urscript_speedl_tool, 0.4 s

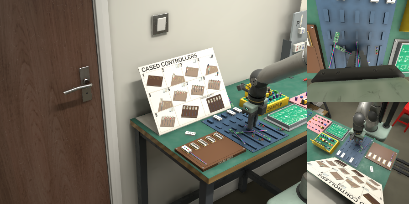R 399 824 1401, -2 99 11, 75 -6 66, 13. Camera 857, -1 45 89, 100 2 0

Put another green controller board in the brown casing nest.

speedl(in_tool([-0.002, -0.001, 0.020, 0.00, 0.00, 0.00]), a=5)
rq_move(226)
